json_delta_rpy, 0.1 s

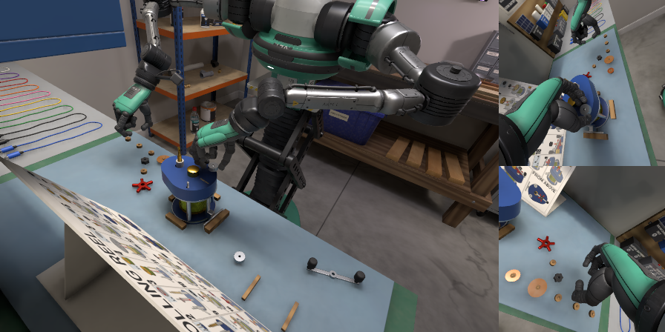R 483 -234 113, 0 0 -100, 100 -1 0, 18, tips 17 24 106, 17 70 108, 7 43 74, -10 41 66, -21 39 59. L 480 53 155, 0 -2 -100, -38 92 -2, 25, tips 16 -27 125, 23 -66 124, 6 -68 126, -10 -41 58, -23 -42 52. Base. Camera 857 358 525, -70 -38 -60, -56 82 12

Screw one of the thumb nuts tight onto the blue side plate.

{"right": {"grip": 0.19}, "left": {"position": {"x": -0.4, "y": 0.2, "z": -0.6}, "rotation": {"roll": 0.4, "pitch": 0.4, "yaw": 8.3}, "grip": 0.27, "little": {"little_x": -0.1, "little_y": -0.9, "little_z": -1.4}}}
